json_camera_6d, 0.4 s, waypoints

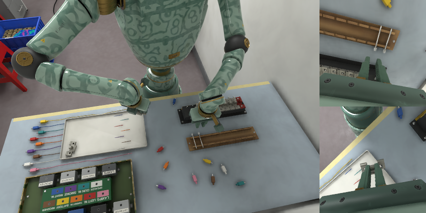R -91 13 782, 7 30 95, 95 27 -15, 11. L 179 80 775, 1 52 85, -98 15 -8, 17. Base. Camera 769, 0 -54 -84
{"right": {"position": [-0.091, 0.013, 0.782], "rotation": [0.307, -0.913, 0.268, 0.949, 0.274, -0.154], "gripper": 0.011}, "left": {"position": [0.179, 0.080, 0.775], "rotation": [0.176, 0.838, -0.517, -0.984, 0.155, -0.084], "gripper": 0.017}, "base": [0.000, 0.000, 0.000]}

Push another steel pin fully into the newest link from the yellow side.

{"right": {"position": [0.004, 0.005, 0.788], "rotation": [0.867, -0.498, 0.006, 0.438, 0.757, -0.485], "gripper": 0.000}, "left": {"position": [0.178, 0.115, 0.810], "rotation": [0.175, 0.830, -0.530, -0.984, 0.154, -0.084], "gripper": 0.017}, "base": [0.000, 0.000, 0.000]}
